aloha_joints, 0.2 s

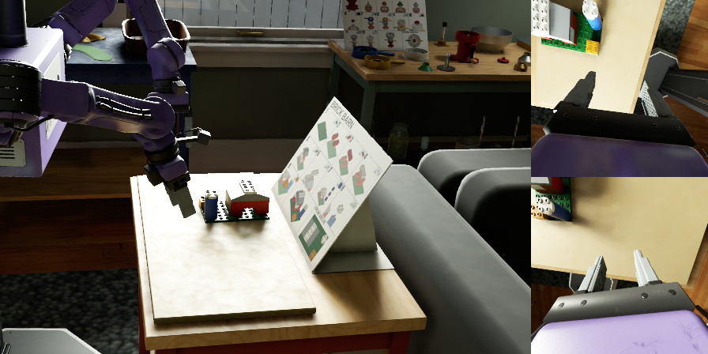R joints 155 60 22 136 77 59 22, 426 -224 144, 31 14 -94, 41 -91 0, 50. L joints 136 43 49 130 102 54 -26, 389 74 163, 7 -34 -94, -98 -18 -1, 80. Torso joints 655. Base. Camera 444 -1608 837, 10 91 -41, 99 -8 7
[2.369, 0.742, 0.855, 2.261, 1.779, 0.939, -0.455, 0.86, 2.709, 1.039, 0.386, 2.371, 1.351, 1.027, 0.381, 0.54, 0.655, 0.000, 0.000, 0.000]

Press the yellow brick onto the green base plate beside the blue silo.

[2.380, 0.754, 0.852, 2.273, 1.785, 0.950, -0.461, 0.86, 2.709, 1.039, 0.386, 2.372, 1.349, 1.027, 0.383, 0.54, 0.655, 0.000, 0.000, 0.000]
